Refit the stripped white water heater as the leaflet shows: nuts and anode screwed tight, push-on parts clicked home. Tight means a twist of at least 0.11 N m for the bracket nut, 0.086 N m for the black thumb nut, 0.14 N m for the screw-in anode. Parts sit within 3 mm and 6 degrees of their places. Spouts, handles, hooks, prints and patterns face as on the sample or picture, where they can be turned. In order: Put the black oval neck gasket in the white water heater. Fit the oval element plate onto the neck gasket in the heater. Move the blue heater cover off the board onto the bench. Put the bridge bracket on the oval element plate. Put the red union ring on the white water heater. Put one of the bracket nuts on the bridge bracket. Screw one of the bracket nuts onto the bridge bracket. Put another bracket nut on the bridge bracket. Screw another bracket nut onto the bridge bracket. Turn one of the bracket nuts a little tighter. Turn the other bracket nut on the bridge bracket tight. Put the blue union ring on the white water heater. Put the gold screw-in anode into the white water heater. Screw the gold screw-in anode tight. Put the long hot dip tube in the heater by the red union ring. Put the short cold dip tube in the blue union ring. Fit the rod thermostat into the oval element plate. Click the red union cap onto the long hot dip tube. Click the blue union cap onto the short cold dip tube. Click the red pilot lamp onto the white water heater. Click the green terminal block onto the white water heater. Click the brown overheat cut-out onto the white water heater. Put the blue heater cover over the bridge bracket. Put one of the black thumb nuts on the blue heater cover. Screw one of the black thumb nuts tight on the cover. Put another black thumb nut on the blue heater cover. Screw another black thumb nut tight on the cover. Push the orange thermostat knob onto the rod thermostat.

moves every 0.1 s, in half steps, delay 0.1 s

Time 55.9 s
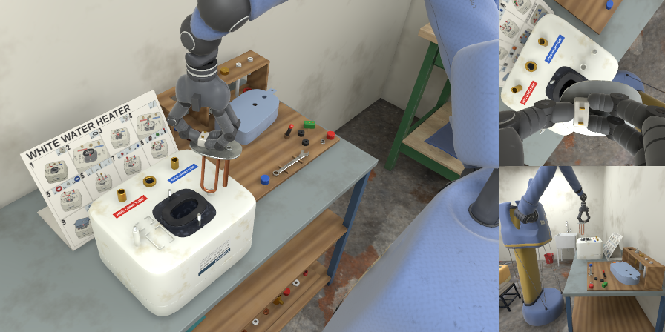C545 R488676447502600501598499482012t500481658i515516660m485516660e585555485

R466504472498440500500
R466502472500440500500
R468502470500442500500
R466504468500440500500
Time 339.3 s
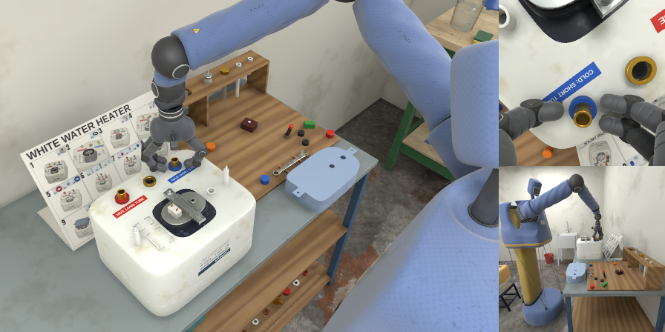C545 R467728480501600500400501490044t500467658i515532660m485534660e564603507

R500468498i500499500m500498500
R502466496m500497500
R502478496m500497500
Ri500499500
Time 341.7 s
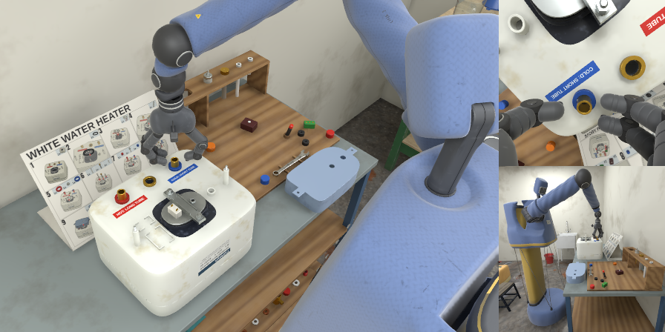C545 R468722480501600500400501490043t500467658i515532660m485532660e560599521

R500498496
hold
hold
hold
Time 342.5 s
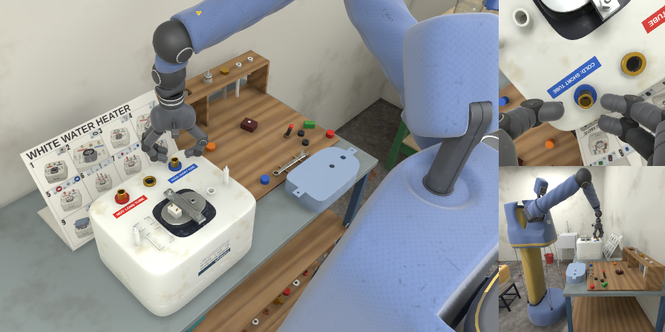C545 R468720483501600500401501487042t500467658i515531660m485531660e562598522

R522476587500474500500i500499500m500499500e549484513
R522480595500472500500i500499500m500499500e547486511
R522484595502470500500i500499500m500499500e543490511
R522492597502468500500e539496512
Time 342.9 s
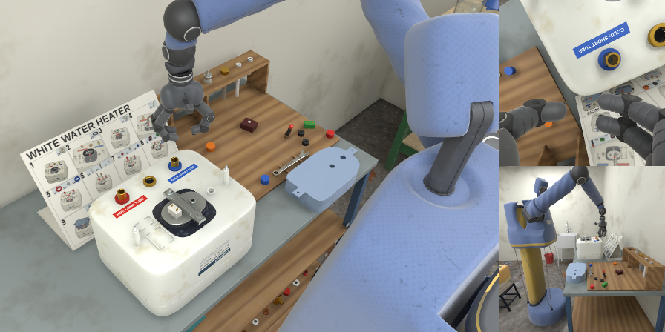C545 R473715501501600499405501468037t500470658i515529660m485529660e572594525

R522496597502470500500e533498510
R524498599502472500500e533500510
R524500597502474500500e529504510
R524502597500476500500e523508511
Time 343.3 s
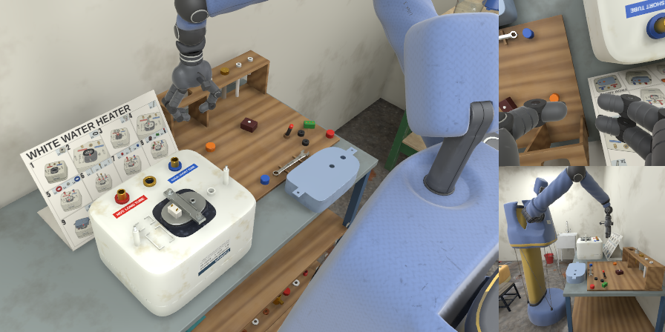C545 R478714523501600500415501448036t500470658i515528660m485529660e580593527

R522504593500474500500e517508509
R520506591502470502500e512506505
R522508591502468502500
R524506595502466500500e509524513
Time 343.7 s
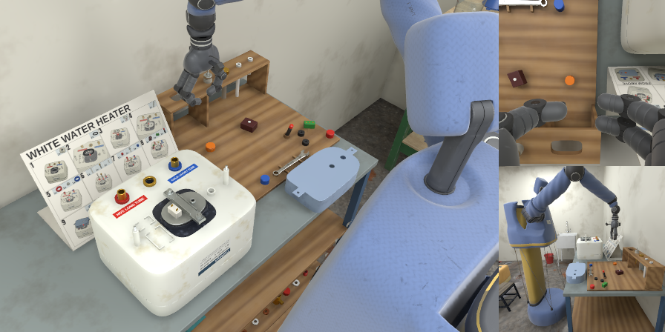C545 R483716547500600500429500429036t500470658i515528660m485528660e586594529

R524506597502466500500e509538519
R522510597502468502500e501532514
R522510597502468502500e497532512
R522506595502468500500e493540514
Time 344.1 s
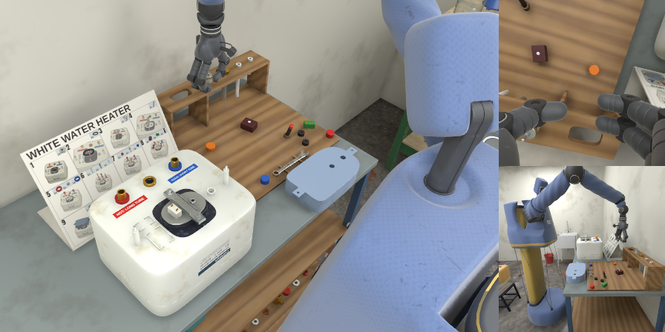C545 R488719566500600499446499416036t500470658i515528660m485528660e587598531

R524510595502470500500
R524510597504470500500
R524510597504470500500e474542508
R522508595502470502500e468546508
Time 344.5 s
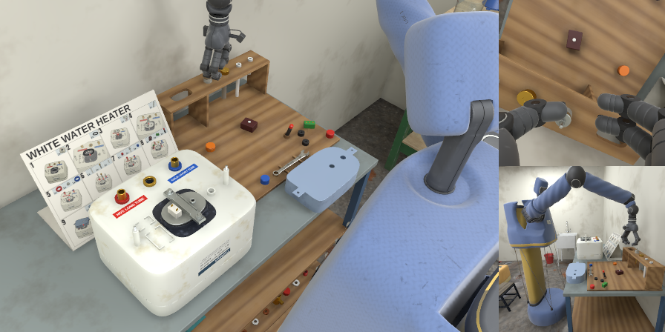C545 R494721590500600500470500404036t500470658i515528660m485528660e584606534

R522510589502472502500e460542505
R517508577502476500500e456540499
R511514549502484500500e466548504
R503520522502492500500e478544505
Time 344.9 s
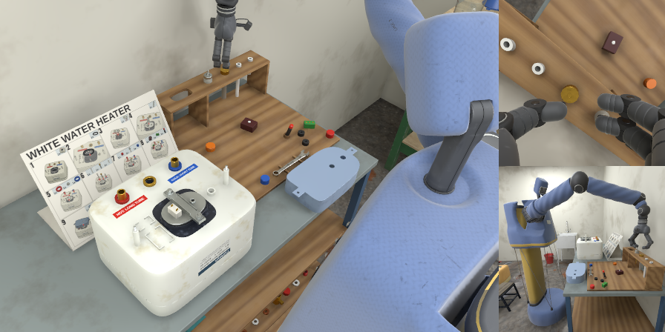C545 R498724608499600499488499401036t500470658i515528660m485528660e579612534

R502514504
hold
hold
R500496496502500500500
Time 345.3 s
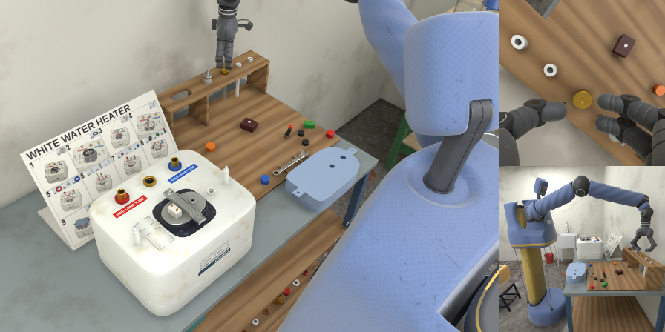C545 R499727611499600500492500400036t500470658i515528660m485528660e578616535

hold
R500500498
R498512498
R498524498
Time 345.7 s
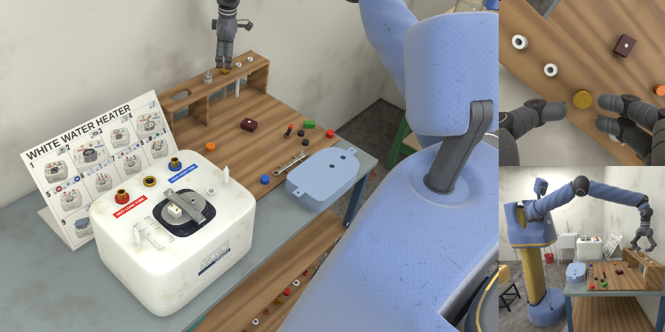C545 R498727611499600501492500400036t500470658i515528660m485528660e577617535

R500530496
R500528496
R500524496
R500520496
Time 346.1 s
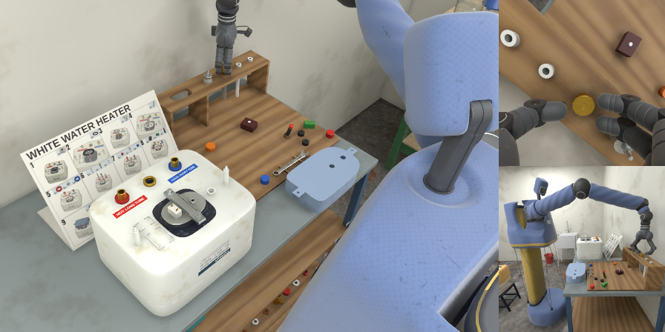C545 R498734612499600500492500400036t500470658i515528660m485528660e577621536

R502512496
hold
hold
Rt500504500i500496500m500496500
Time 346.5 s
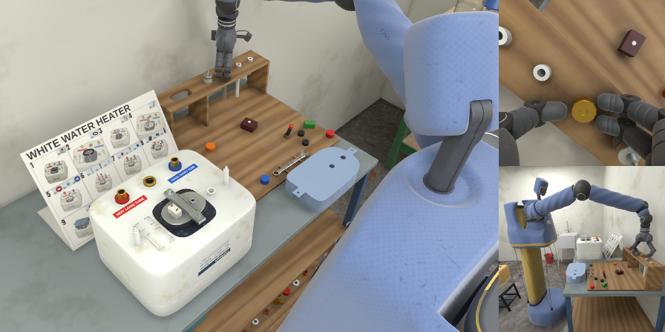C545 R498737611499600501492500400036t500470658i515528660m485528660e577622536

R500496496i500495500m500495500
Rt500504500i500495500m500495500
Rt500503500i500495500m500495500
Rt500503500i500495500m500495500
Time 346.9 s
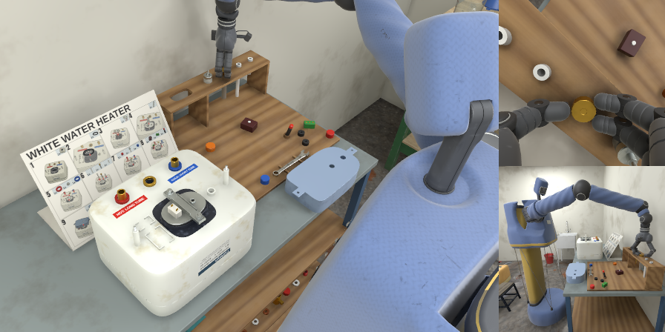C545 R498737611499600501492500400027t500474659i515523660m485524660e577622536

Rt500503500i500495500m500495500
Rt500499500i500500499m500500499
Rt500503497i500498498m500498498
Rt500507496i500494497m500495497
Rt500510495i500492497m500492497
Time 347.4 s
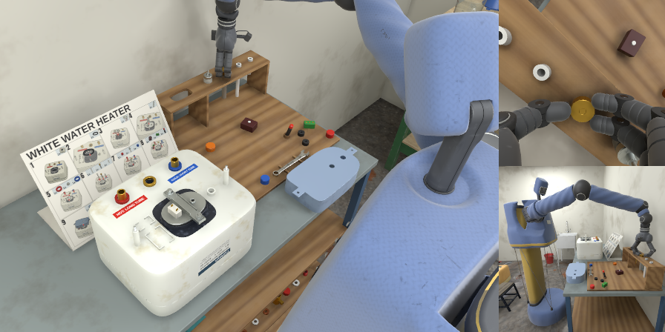C545 R498737611499600501492500400023t500475658i515521659m485521659e577622536

hold
Rt500510496i500491497m500491497
Ri500490496
hold
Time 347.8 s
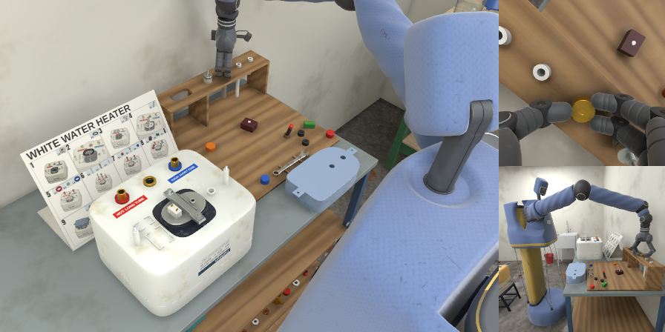C545 R498737611499600500492500400021t500477658i515520660m485521660e577622536

Rm500490496
hold
R500492498
R502486498
R502480496
R502474496
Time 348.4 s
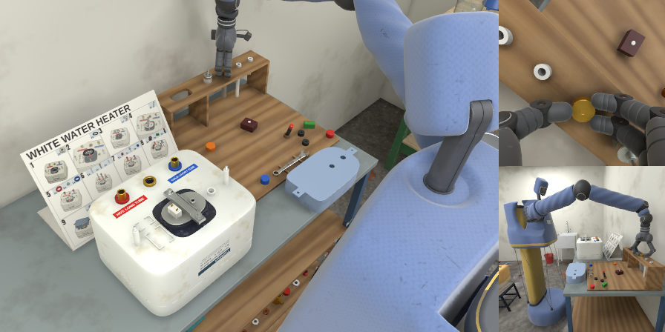C545 R498736611499600500492500400021t500477658i515520661m485521660e577622536

R502468496
R500464496
R500458496
R500452498
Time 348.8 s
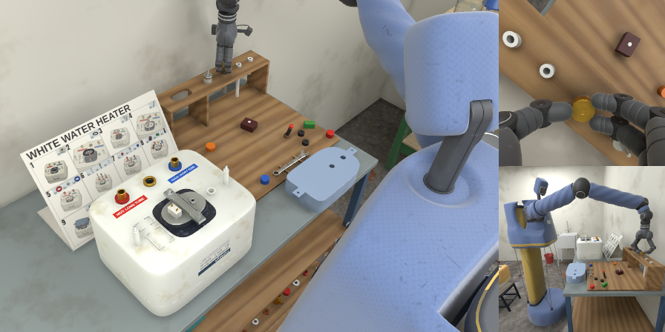C545 R498731611499600501492501400021t500477658i515520661m485521660e578618536

R500442496
R500434496
R500428496
R502430496
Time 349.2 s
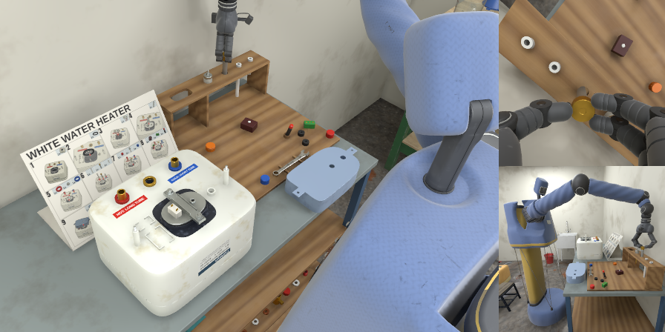C545 R498719612499600501492500400021t500477658i515520660m485520660e578613534

R500428494e479474483
R497432488500498500500e481472483
R494438474500490500500
R489452459500478500500
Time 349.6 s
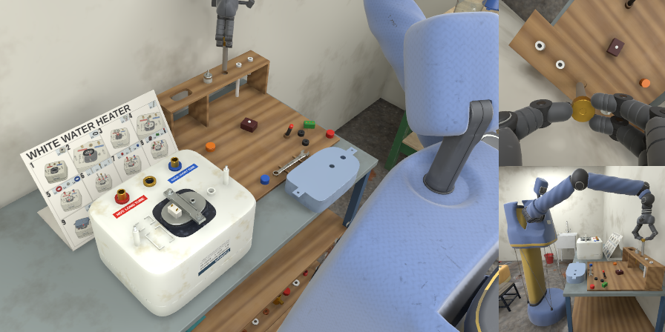C545 R498704610499600500493500400021t500477658i515520660m485520660e578602530

R482468437500462500500
R477480419500448500500
R474486407500442500500
R472488402500442500500
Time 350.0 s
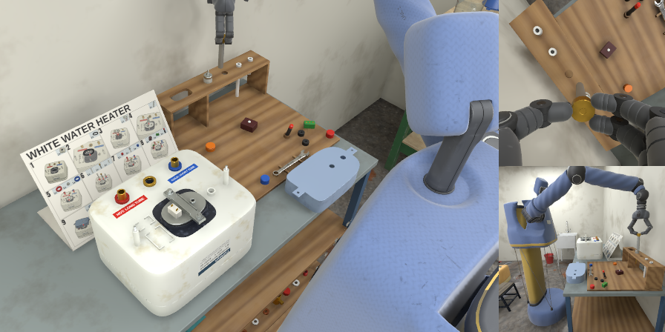C545 R494698599498600501519501402021t500477658i515520660m485520660e582596529

R472492400500442500500t500509497i500490495m500490495e505468486
R472490402500442500500
R470490402498442500500
R470490402498442500500
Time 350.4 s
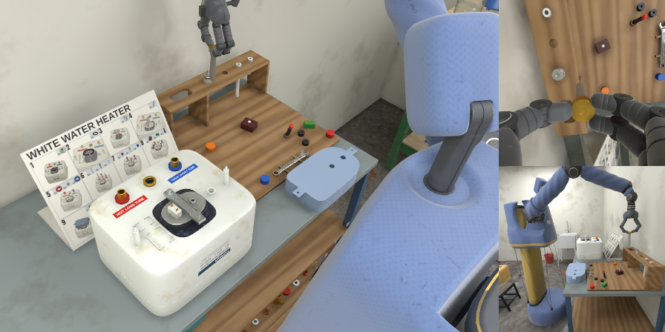C545 R488697578498600501559502419021t500477658i515520660m485520660e586587526

R472492402498442500500
R472490402498442500500e496498498
R472490404498442500500e494504500
R472492406498442500500e485492491
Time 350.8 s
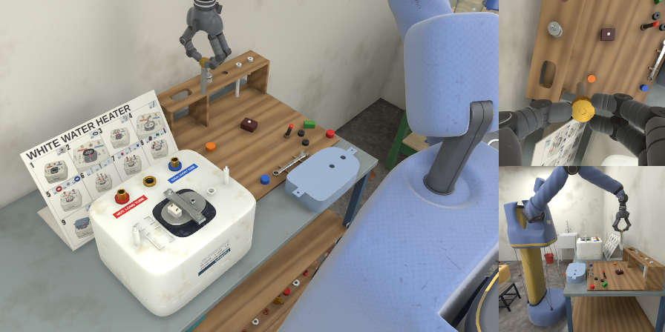C545 R482696557499600500588502452021t500477658i515520660m485520660e585583523

R470492402500442500500e479480481
R470488400500442500500e477476479
R472490402500442500500e475478478
R472492404498442500500e473480478
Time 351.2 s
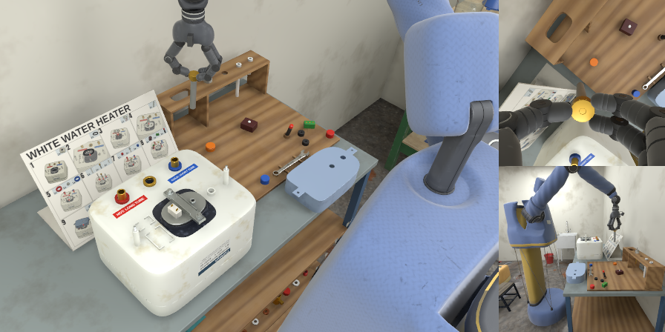C545 R475694537499600500600501494021t500477658i515520660m485520660e582578519

R472492404498442500500e468480476
R470490404500442500500e468478474
R470492402500442500500e464480472
R470490402500442500500e464480470
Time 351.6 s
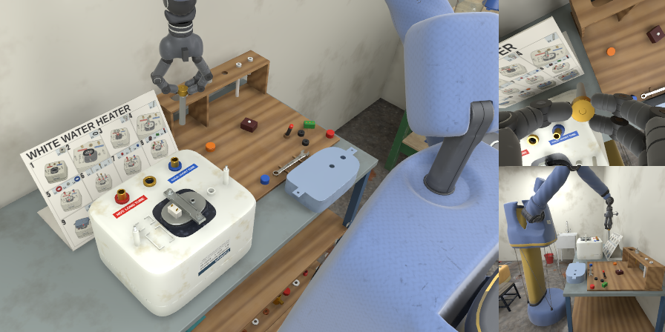C545 R469693516499600500593501538021t500477658i515520660m485520660e575572513

R472490402500442500500e464480468
R472492402498442500500e462480466
R472492404498442500500e460480465
R470490404500442500500e459480461
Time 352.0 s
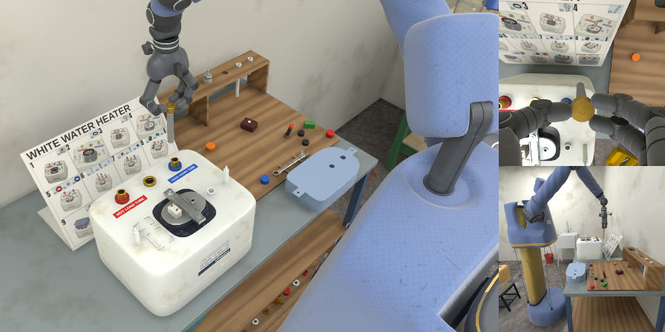C545 R463692495499600500568501574021t500477658i515520660m485520660e567566505

R472490404500442500500e459482459
R472492404500442500500e459484459
R474494411500446500500e461486460
R477500423500454500500e464490466
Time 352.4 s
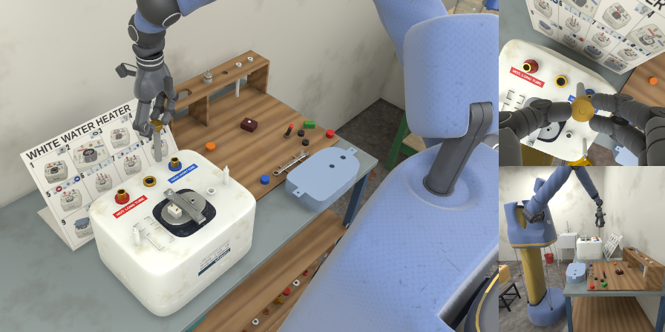C545 R456691475499600500529500596021t500477658i515520660m485520660e558561495

R485512451498472500500e473502486
R493524478
R500520494
R502504498500500502500
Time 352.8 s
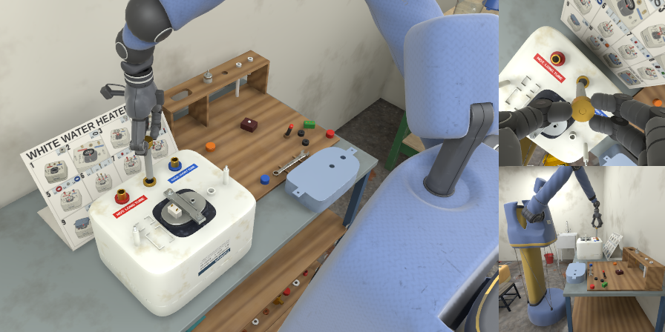C545 R453694464499600500507500600021t500477658i515520660m485520660e552560490

hold
hold
hold
R498498498
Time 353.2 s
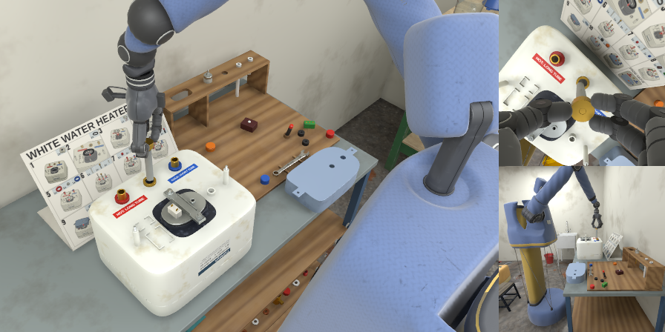C545 R453695464498600500507500600021t500477658i515520660m485520660e552561490

hold
hold
R500498496502500500500
R498502498504500500500
